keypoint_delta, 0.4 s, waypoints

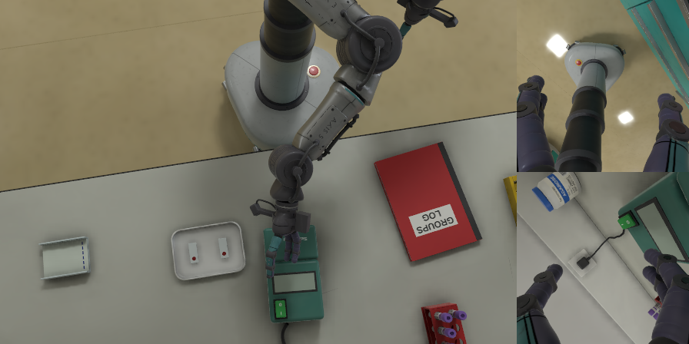R 36 803 22, -7 45 -89, 50 79 36, 63, tips 0 -38 96, 8 37 97, -8 37 97. L 276 803 457, 0 100 0, -59 0 -81, 83, tips 0 50 96, 8 -49 97, -8 -49 97. Camera 938, 0 98 22, 100 0 0

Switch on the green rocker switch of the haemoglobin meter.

R489524453525455490502481482t500499500i500500500m500500500 L500500500
